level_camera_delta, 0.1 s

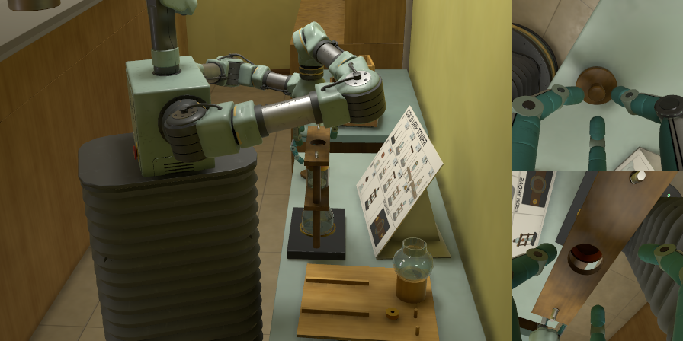R 117 631 1569, 0 100 -1, -99 0 12, 93, tips 0 -55 146, 47 27 146, -47 28 146. L 140 870 1948, 0 100 0, 52 0 86, 34, tips 0 25 146, 21 -13 146, -22 -13 147. Base. Camera 933, -2 42 91, 100 4 0

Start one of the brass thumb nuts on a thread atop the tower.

R504481490500500500483t500511500i489493500m511493500 L500500500500500500501i500500500m500500500 B500500500
